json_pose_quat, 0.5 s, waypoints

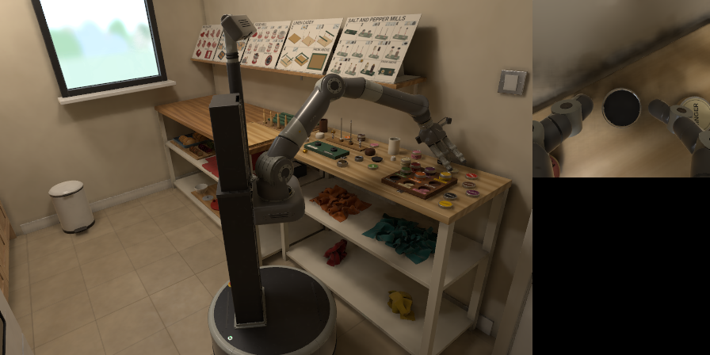R 825 184 35, 50 -2 -87, 0 -100 2, 60, tips 0 -43 176, 30 125 157, 0 40 178, -30 124 157. Base. Camera 3 -1243 675, 2 91 -42, 100 -5 -8
{"arm": {"position": [0.825, 0.184, 0.035], "rotation": [0.010, 0.966, 0.003, 0.258], "gripper": 0.060, "thumb": [0.000, -0.043, 0.176], "index": [0.030, 0.125, 0.157], "middle": [0.000, 0.040, 0.178], "ring": [-0.030, 0.124, 0.157]}, "base": [0.000, 0.000, 0.000]}

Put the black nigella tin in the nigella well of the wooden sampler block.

{"arm": {"position": [0.825, 0.183, 0.034], "gripper": 0.018, "thumb": [0.000, -0.019, 0.171], "index": [0.030, 0.120, 0.160], "middle": [0.000, 0.010, 0.170], "ring": [-0.030, 0.121, 0.160]}, "base": [0.000, 0.000, 0.001]}
